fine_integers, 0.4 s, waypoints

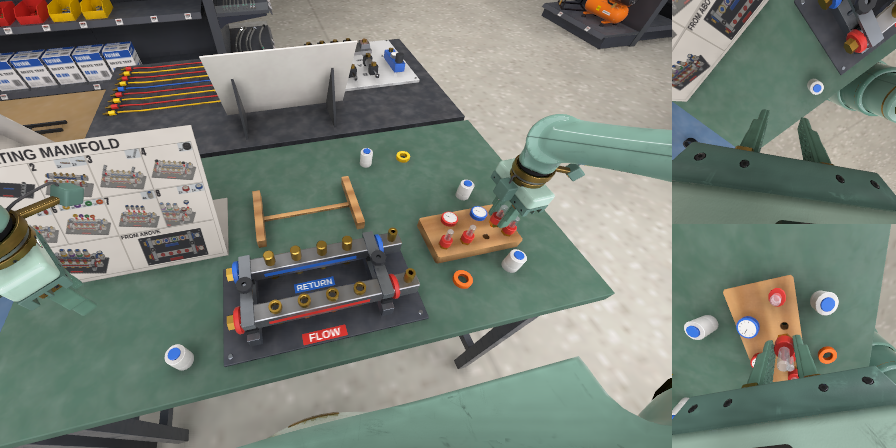R 436 -466 107, 1 0 -100, -100 -3 -1, 26. L 372 304 221, 0 0 -100, -82 -58 0, 41. Base. Camera 106 -17 631, 59 -14 -79, -23 -97 0
43641,-46644,10653,-22540,21778,-186,2562,37213,30439,22114,-27906,14414,24,4140,0,0,0

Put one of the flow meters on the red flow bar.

42338,-39217,13928,-25475,18340,-57,1606,37208,30450,22113,-27912,14401,21,4140,-16,9,4
